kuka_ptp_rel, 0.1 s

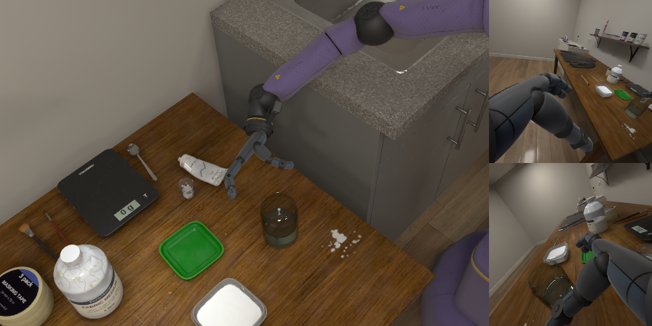R joints 49 65 -65 49 -6 51 145, 550 -509 113, 23 87 -43, 97 -26 0, 83, tips 17 -31 90, 26 113 92, 7 113 92. L joints 32 18 -21 129 39 -81 65, 475 62 264, 2 -78 -63, -100 -2 0, 83, tips 17 11 104, 26 -92 107, 7 -92 107. Torso joints 313. Camera 993 39 1078, -37 -50 -78, -73 68 -9

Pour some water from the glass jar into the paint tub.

R: PTP_REL {A1 0.43, A2 -1.78, A3 -0.22, A4 -2.47, A5 -0.55, A6 1.41, A7 -0.51}
R: SET_thumb({thumb_x 0.0, thumb_y 2.8, thumb_z 1.9})
